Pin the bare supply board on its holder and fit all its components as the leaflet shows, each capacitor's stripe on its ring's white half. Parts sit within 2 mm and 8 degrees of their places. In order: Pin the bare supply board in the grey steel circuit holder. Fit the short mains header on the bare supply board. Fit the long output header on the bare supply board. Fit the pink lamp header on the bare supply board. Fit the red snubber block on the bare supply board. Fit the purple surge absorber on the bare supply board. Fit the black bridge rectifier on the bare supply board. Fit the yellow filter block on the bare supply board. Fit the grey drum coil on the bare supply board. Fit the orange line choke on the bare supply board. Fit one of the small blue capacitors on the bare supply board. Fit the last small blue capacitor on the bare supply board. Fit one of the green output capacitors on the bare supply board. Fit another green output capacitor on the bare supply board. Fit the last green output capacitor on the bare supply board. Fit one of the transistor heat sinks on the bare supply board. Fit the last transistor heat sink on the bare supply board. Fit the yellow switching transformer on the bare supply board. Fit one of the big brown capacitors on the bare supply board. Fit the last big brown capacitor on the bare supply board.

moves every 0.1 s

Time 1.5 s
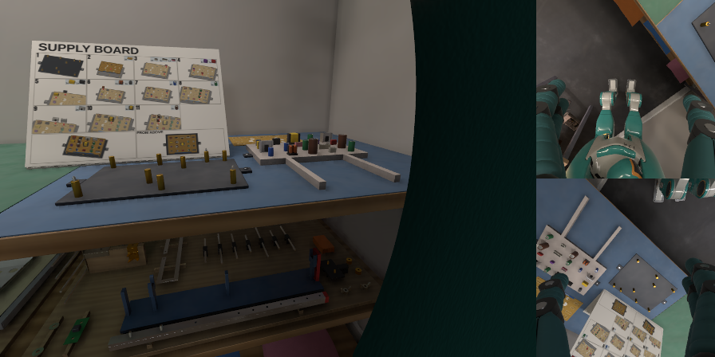C518 R512451344500600499448499415126t500425646i512574647m488574647e578418320 L427474277500600500552500585126t500575645i512426647m488426647e403429207 E441519

hold
E510499
E534498
E567495
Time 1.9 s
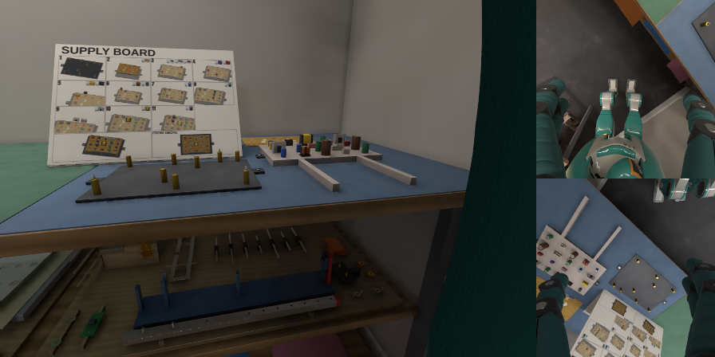C518 R517451343500600499444499417126t500425646i512574647m488574647e582418316 L429474280500600500556500583126t500575645i512426647m488426647e402429211 E446518

E599493
E620492
E626491
E615492
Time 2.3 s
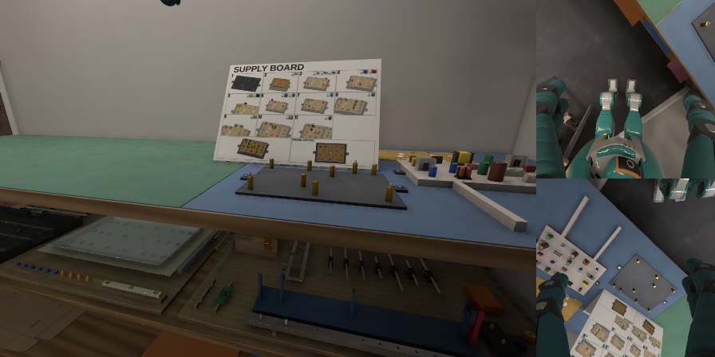C517 R568453321499600500412499452126t500425646i512574647m488574647e613420266 L461476305500600500588500548126t500575645i512426647m488426647e405431257 E475516

E588494
E553496
hold
hold
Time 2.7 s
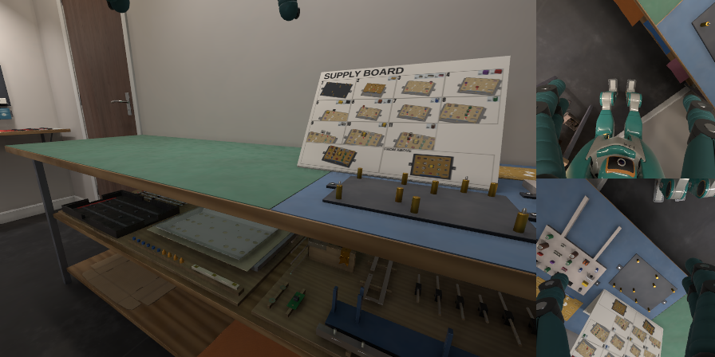C515 R593452295499600500402499480126t500425646i512574647m488574647e620419230 L486475312500600500598500520126t500575645i512426647m488426647e419430282 E488515

hold
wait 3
R500501500 L500501500
R500506501e493498496 L500507501e500515506
R500515502499500500500e486501493 L500516501499500500500e499531511
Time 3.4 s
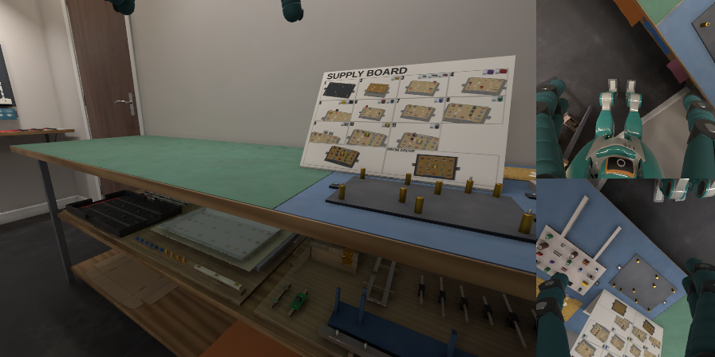C515 R594453294499600500402499481126t500425646i512574647m488574647e619418228 L487476312501600500598500519126t500575645i512426647m488426647e419432284 E489515

R499522501e487510495 L499523501e499538512
R499524501e496520498 L500525500e499539511
R500524500e502525500 L501524499e500537510
R501522499e503525501 L501521500e500533508
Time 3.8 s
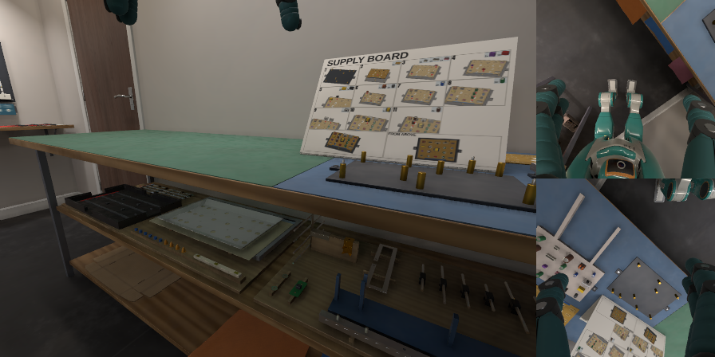C515 R595456297499600499402499481126t500425646i512574647m488574647e617418230 L488479315501600499598500519126t500575645i512426647m488426647e420441291 E489515

R501520499e503524501 L500519500e501529507
R500518499e503523501 L500518500501500500500e501528507
R500514499501500500500e501521501 L500513499e502525506
R500506499e500514500 Le503517504
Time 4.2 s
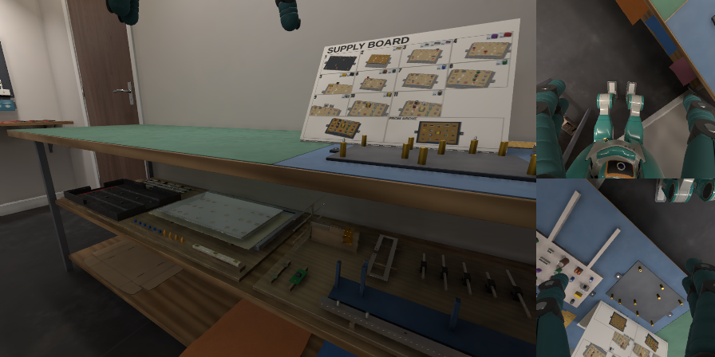C515 R594453299499600499402499480126t500425646i512574647m488574647e618417232 L487476315501600499598500520126t500575645i512426647m488426647e420443294 E489515

hold
hold
hold
hold
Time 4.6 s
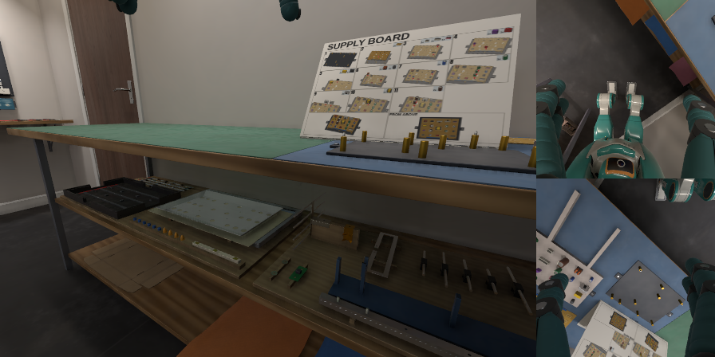C515 R596451297499600500402499481126t500425646i512574647m488574647e619416230 L489474315501600500598500519126t500575645i512426647m488426647e422442295 E489515

hold
hold
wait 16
L497506504500499500500t500497500i500503500m500503500e495499498
L493512509501497499500t500488500i500512500m500512500e489495495
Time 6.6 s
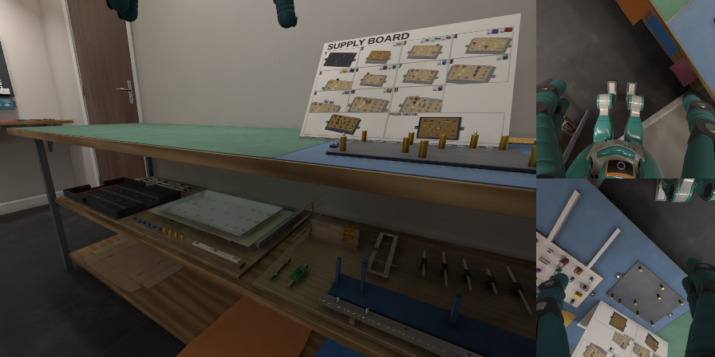C515 R596451297499600500402499481126t500425646i512574647m488574647e619416231 L488475316500600499598500520126t500574646i512427647m488427647e421442295 E489515

R500500500 L489520514501495497500t500488500i500512500m500512500e482497493
L486525518501494496500t500490500i500511500m500511500e480504494
L484528520501494496500t500493500i500511500m500511500e480513496
L484528520501494497500t500494500i500511500m500511500
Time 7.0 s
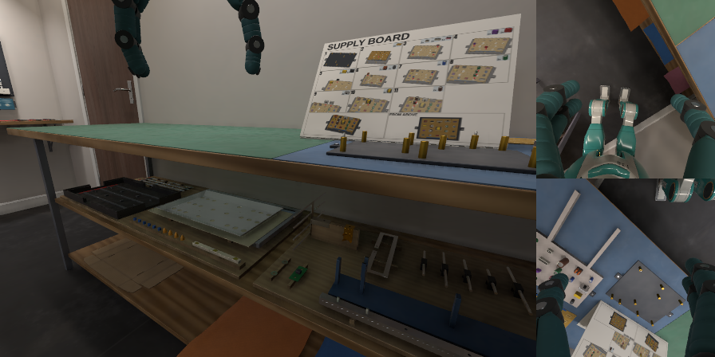C515 R596451297499600500402499481126t500425646i512574647m488574647e619416230 L483485323505600501596495528103t500561646i512441647m488441647e413444293 E489515

L488522516501495498500t500494500i500511500m500511500
L492515511501496498500t500494499i500511499m500511499
L496507505t500493500i500511495m500511495
Lt500492499i500512490m500512490
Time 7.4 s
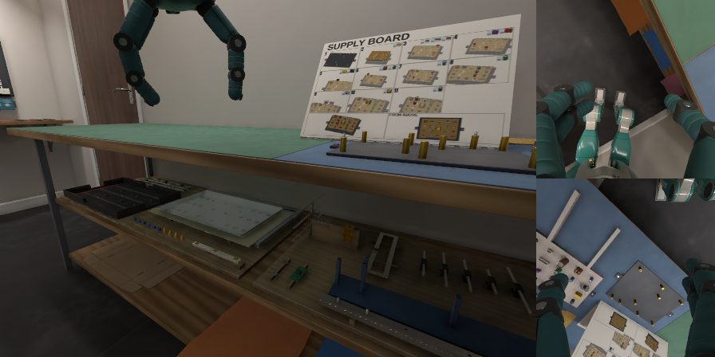C515 R596451297499600500402499481126t500425646i512574647m488574647e619416230 L479493328508600502594492533077t500552646i512458644m488458644e410449292 E489515

L500500500t500491499i500513485m500513485
Lt500491496i500510488m500510488
Lt500491492i500503493m500503493
Lt500491489i500502498m500502498
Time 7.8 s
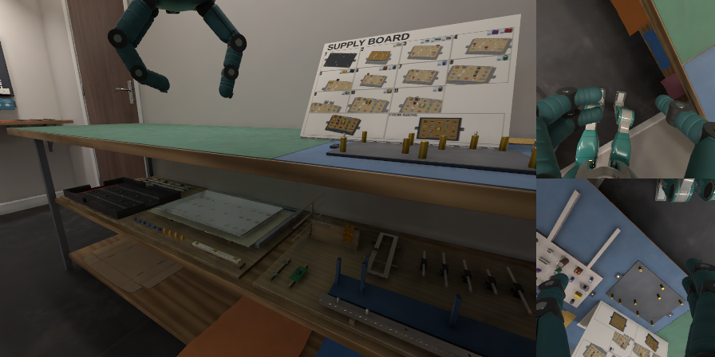C515 R596451297499600500402499481126t500425646i512574647m488574647e619416230 L479493328508600503594492533055t500540640i512469631m488469631e410449292 E489515

R500501501500499501500 Lt500488489i500502499m500502499
R501503504500496503500 Lt500488498i500507498m500507498
R501506508500493505500 Lt500501500i500501500m500501500
R501509511501490507500 Lt500501497
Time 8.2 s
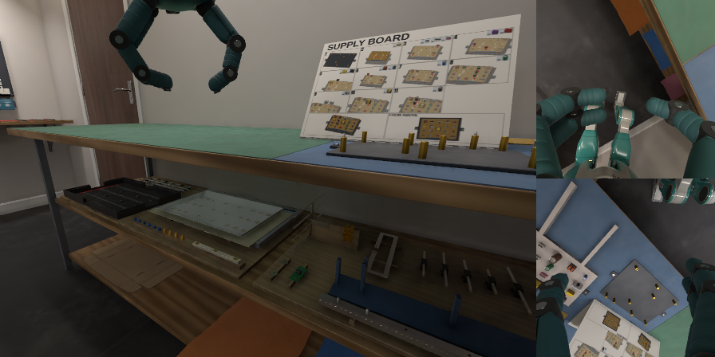C515 R596453300494600500404494473126t500425646i512574647m488574647e621418232 L479493328508600503594492533042t500532634i512473630m488472630e410449292 E489515

R501511514501487508500 Lt500501495
R500513518502484510500 Lt500499498i500501500m500501500
R497516521502482512500 Lt500494499i500506498m500506498
R494519524503479513500e514523525 Lt500501500i500501500m500501500
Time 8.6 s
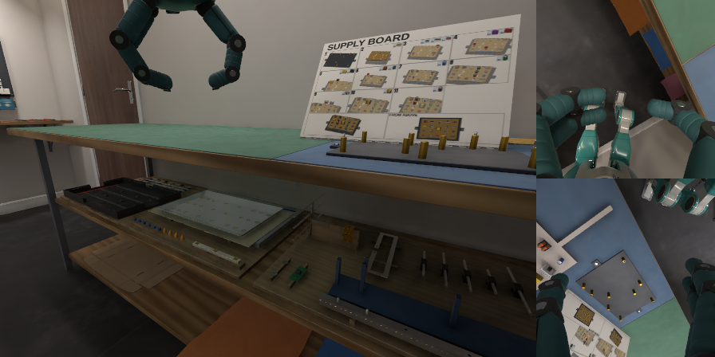C515 R595459307480598499414482453126t500425646i512574647m488574647e627425239 L479493328508600503594492533041t500531631i512473630m488473630e410449292 E489515

R491521528505476513500e514526529 Lt500500499i500498501m500498501
R487523530506474513500e511525533 Li500496501m500496501
R482524532506472514500e507524537
R476525534508470514500e503524541
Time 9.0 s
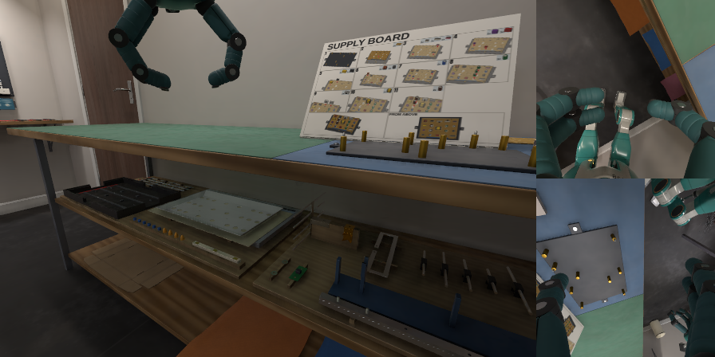C515 R587469322458591493450471419126t500425646i512574647m488574647e632436254 L479492328508600503594492533043t500531630i512471631m488471631e410448292 E489515

R469526535509469513500e498521544
R463525534511468512500
R458525533512467511500
R453524531513466510500e481513549
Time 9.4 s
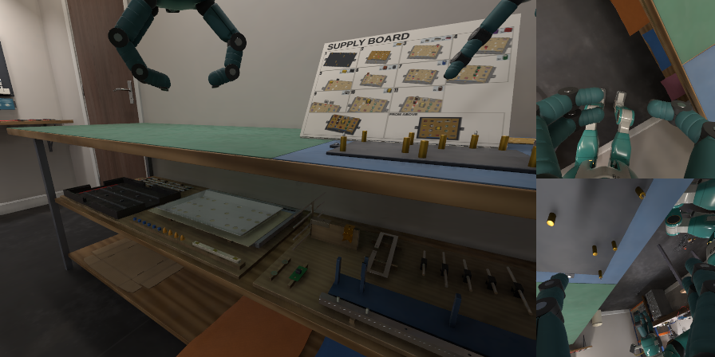C515 R570480336448584484500481402126t500425646i512574647m488574647e629445275 L479492328508600503594492533043t500531630i512471631m488471631e410448292 E489515

R449522529514465508500e475506547
R443519527516463507500e468500548
R443520523516464506500e465497543
R447517519516466504500e463494537
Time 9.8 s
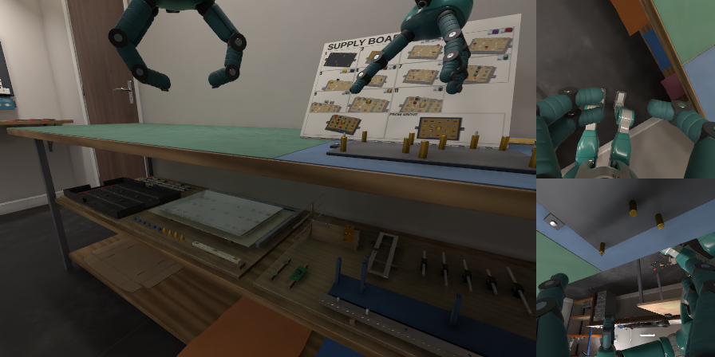C515 R546489347451584475552505415126t500425646i512574647m488574647e616446295 L479493328508600503594492533043t500531630i512471631m488471631e410448292 E489515

R449514516517466502500e460490533
R451511514517467501500e458486528
R455509512517468500500e457482523
R460507511517469498500e458482518
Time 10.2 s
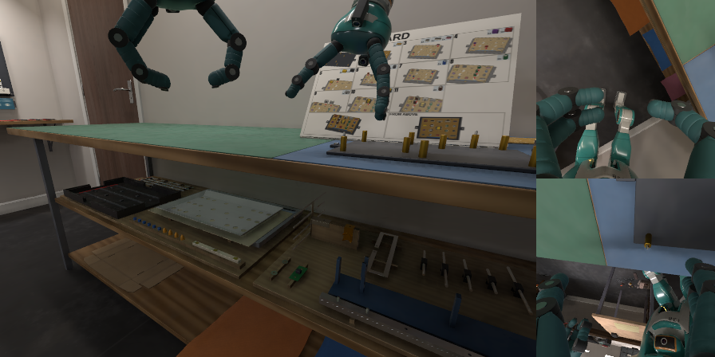C515 R528493352462589474584521449126t500425646i512574647m488574647e597440309 L479492328508600503594492533043t500531630i512471631m488471631e410448292 E489515

R464504510516470497500e458480513
R469503509515472496500e460479508
R473500510514475496500e464481504
R477497509513477495500e467482501
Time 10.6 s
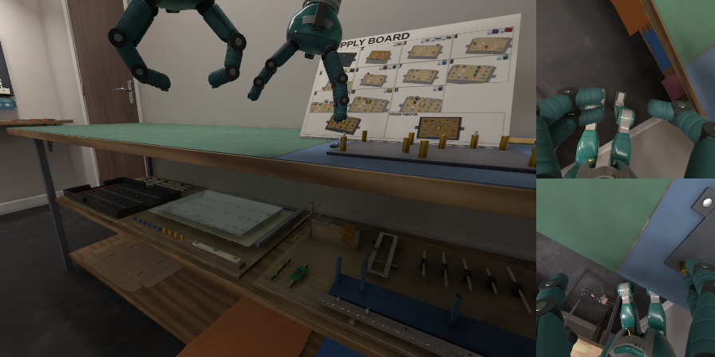C515 R514495357478596482597522494126t500425646i512574647m488574647e579432313 L479492328508600503594492533043t500531630i512471631m488471631e410448292 E489515

R481496508512479495500e471483499
R485496508510483495500e475485497
R489496507509486496500e479488498
R491496506507489497500e484490497
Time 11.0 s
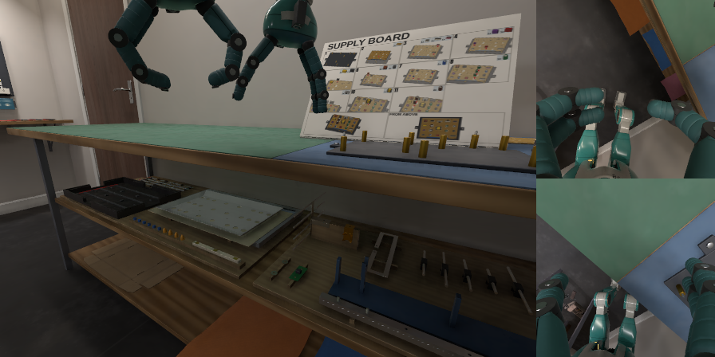C515 R507493361489599494596512526126t500425646i512574647m488574647e567426313 L479492328508600503594492533043t500531630i512471631m488471631e410448292 E489515

R494496504505492497500e488493498
R496498502503495498500e492496499
hold
hold
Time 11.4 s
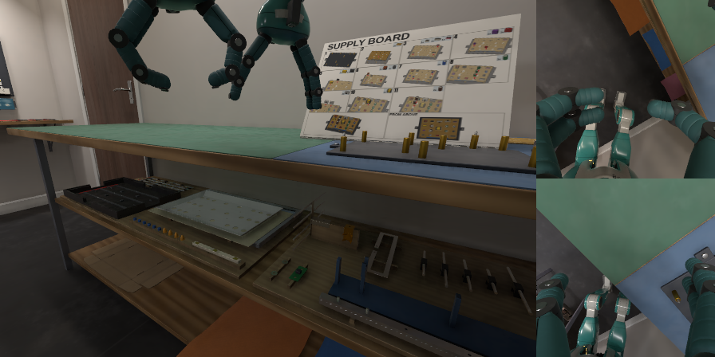C515 R506492362492600497594509533126t500425646i512574647m488574647e564424312 L479492328508600503594492533043t500531630i512471631m488471631e410448292 E489515

R497500504500500500500
R493500509
R488500514
R487500517
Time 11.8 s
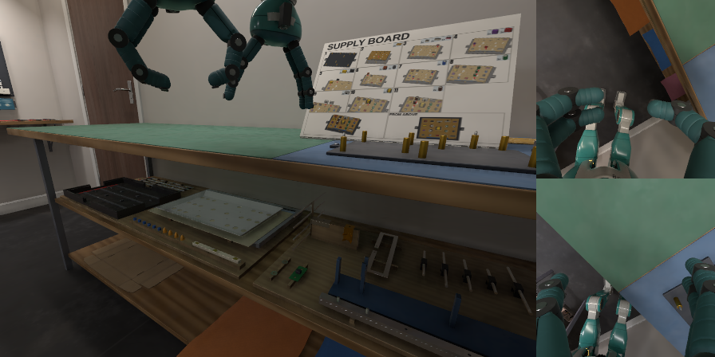C515 R502492367492600497594509533126t500425646i512574647m488574647e559426314 L479492328508600503594492533043t500531630i512471631m488471631e410448292 E489515

R489501516
R491500511
R495500505
hold
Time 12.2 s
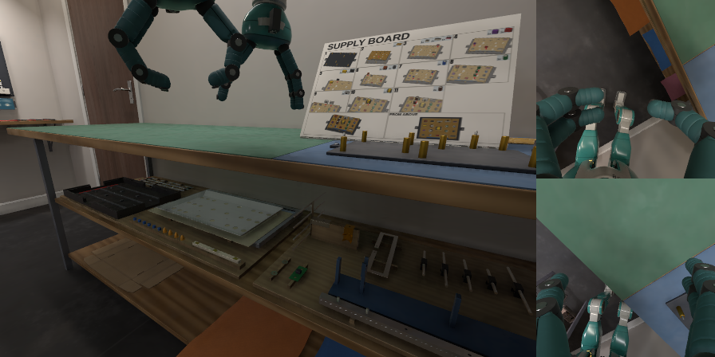C515 R499492371492600497594509533126t500425646i512574647m488574647e552430315 L479492328508600503594492533043t500531630i512471631m488471631e410448292 E489515

hold
hold
B501500494
B502499484
R500500501 B503497472
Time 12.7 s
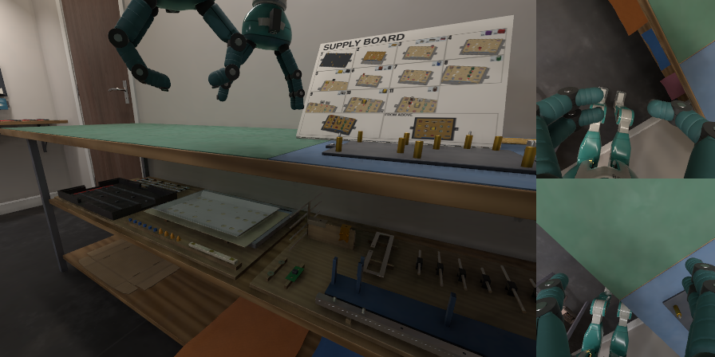C515 R501492371492600497594509532126t500425646i512574647m488574647e553430315 L480492329508600503594492532043t500531630i512471631m488471631e410448293 E489515

R501500501 B505496461
B506496451
B507495442
B508494435
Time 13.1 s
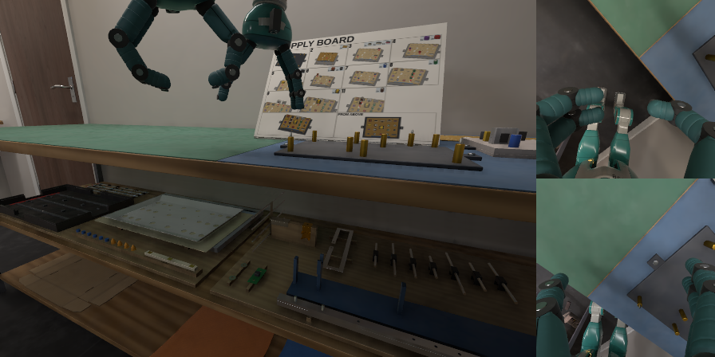C515 R501494371492600497595509531126t500425646i512574647m488574647e553432314 L480494328508600502595492531043t500531630i512471631m488471631e410450294 E489515

B508493430
B508493426
B509493423
B509493424
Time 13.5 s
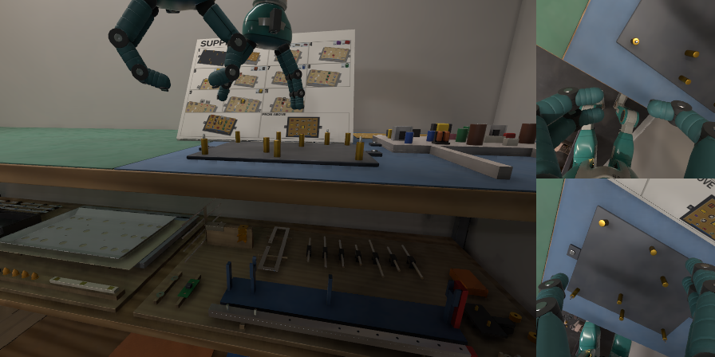C515 R501492370492600497595509531126t500425646i512574647m488574647e553430313 L480493327508600502595492531043t500531630i512471631m488471631e410449293 E489515

B509493425
B509494428
B508494433
B507495440
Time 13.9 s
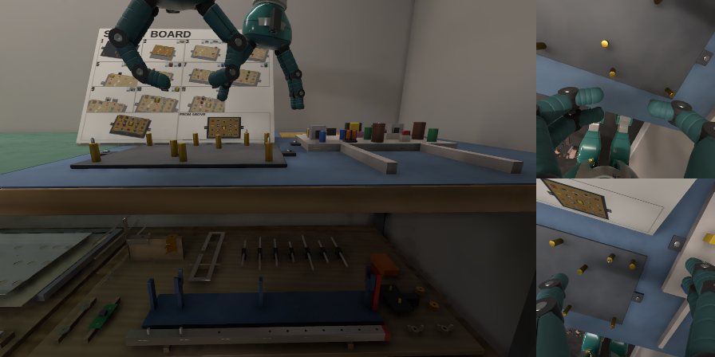C514 R501490373492600497595509530126t500425646i512574647m488574647e552428315 L479490330508600502595492530043t500531630i512471631m488471631e409447296 E489515

B506495448
B505496458
B504497468
B502498479
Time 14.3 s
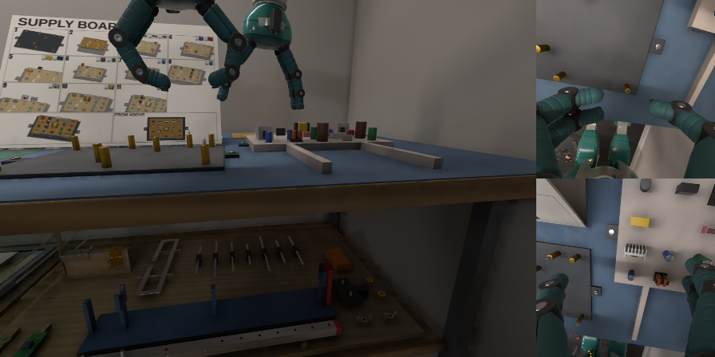C515 R498488374492600497594509533126t500425646i512574647m488574647e550427318 L477489331508600502594492533043t500531630i512471631m488471631e408445295 E489515

B501499490
B506499495
B519498493
B534496486
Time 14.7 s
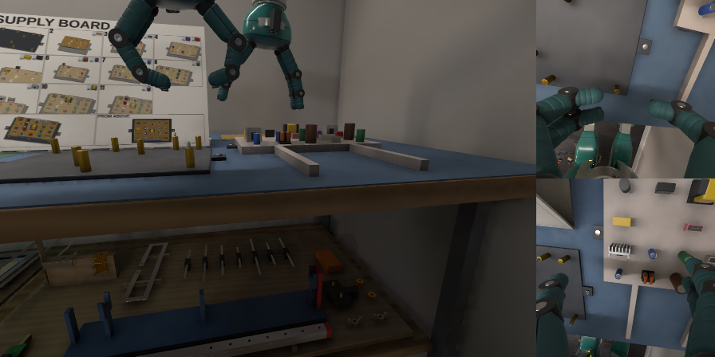C514 R496488375492600498594509533126t500425646i512574647m488574647e549427321 L476488332508600503594492533043t500531630i512471631m488471631e407445297 E489515

B546493480
B553491476
B556491475
B554492476
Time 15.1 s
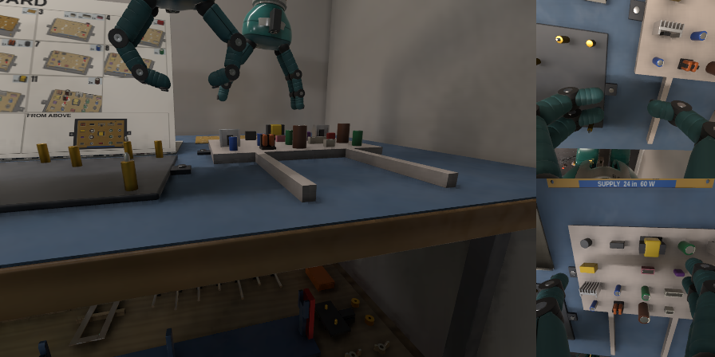C514 R497494369492600497593509535126t500425646i512574647m488574647e552432318 L478494325508600503593492536043t500531630i512471631m488471631e410450292 E489515

B547493479
B536494484
B523497490
hold
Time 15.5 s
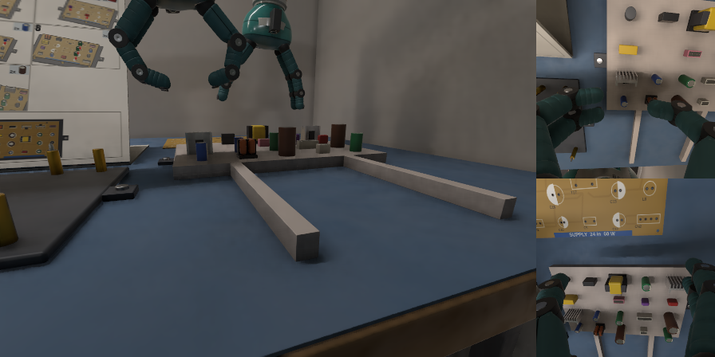C515 R502497374492600497594509533126t500425646i512574647m488574647e554434318 L481497331508600502594492533043t500531630i512471631m488471631e412453295 E489515

hold
hold
hold
hold
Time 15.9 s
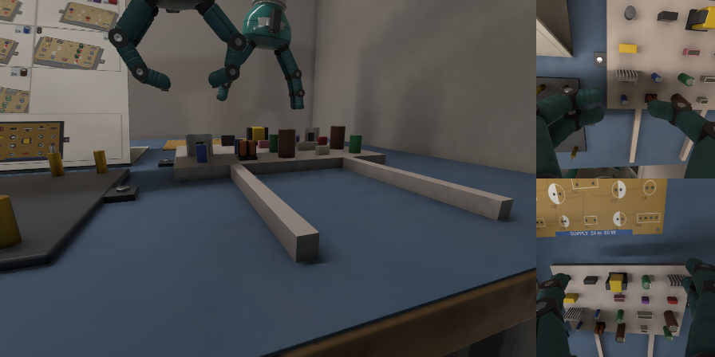C515 R501496373492600497594509533126t500425646i512574647m488574647e554434318 L481497330508600503594492533043t500531630i512471631m488471631e412453294 E489515

hold
hold
hold
hold
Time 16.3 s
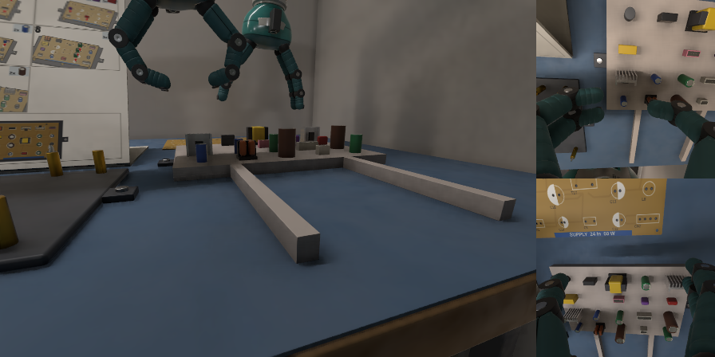C515 R501496373492600497594509533126t500425646i512574647m488574647e554434318 L481497330508600503594492533043t500531630i512471631m488471631e412453294 E489515

R495501505503500500500
R490502512506500500500
R483503519510501500500
R478504525514501500500
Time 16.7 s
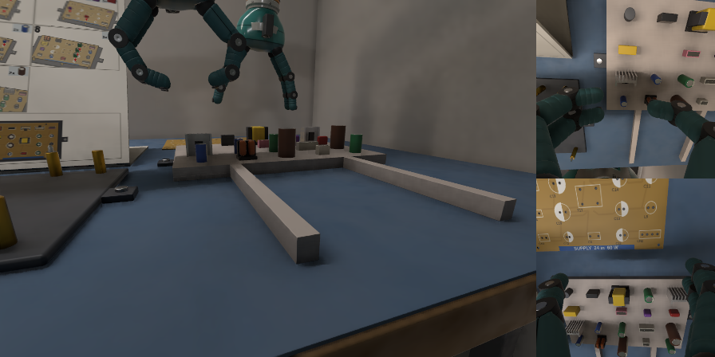C515 R498497377492600503594507534126t500425646i512574647m488574647e550436318 L481497330508600503594492533043t500531630i512471631m488471631e412453294 E489515

R475504529516501500500
R474506530517501500500
R475512527516502500500
R479517523513502501500
